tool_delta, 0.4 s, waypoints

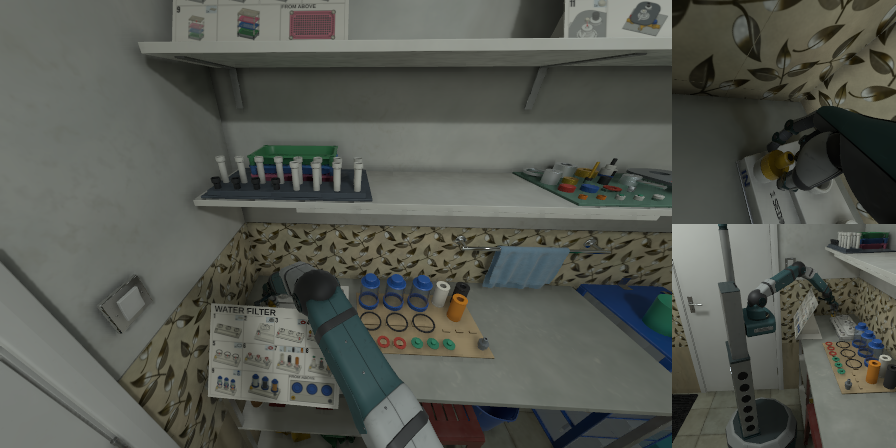R -275 779 662, 0 100 0, -55 0 83, 5, tips -2 33 124, 32 61 125, 6 44 72. Base. Camera 847, 0 50 86, 100 0 0

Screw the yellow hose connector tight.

R500500500500500500498t511501499i491498498m500500499 B500500500
